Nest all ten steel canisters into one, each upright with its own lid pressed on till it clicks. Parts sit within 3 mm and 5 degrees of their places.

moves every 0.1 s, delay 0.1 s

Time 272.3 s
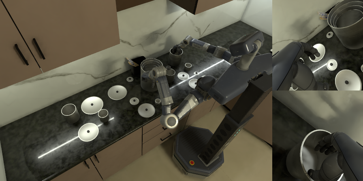C550 R595797628505600492446509584056t515511625i521577626m504586626r487586622l473580609e672744565 L518742480501600500553500415069t515495624i524411625m506411625r490460566l479461560e544738397

Rt503482497m501517499r499516497
Rt504477494m501517498r498516496
Rt505469491m501517497r498516496
Rt506464487m500517496r497516495
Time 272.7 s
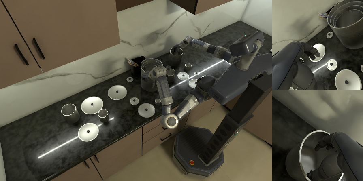C550 R595797628505600492446509584069t514505627i521577626m505602627r487601621l473580609e672744565 L518742480501600500553500415069t515495624i524411625m506411625r490460566l479461560e544738397

Rt508463487m500517496r496516495
Rt509464487m499517495r494516495
hold
hold
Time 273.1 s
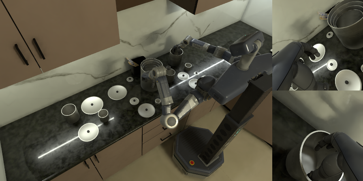C550 R595797628505600492446509584072t514505627i521577626m505607628r487604622l473580609e672744565 L518742480501600500553500415069t515495624i524411625m506411625r490460566l479461560e544738397

R502489499
R503478497e504488505 L502499500
R508466491
R515460483500499500500
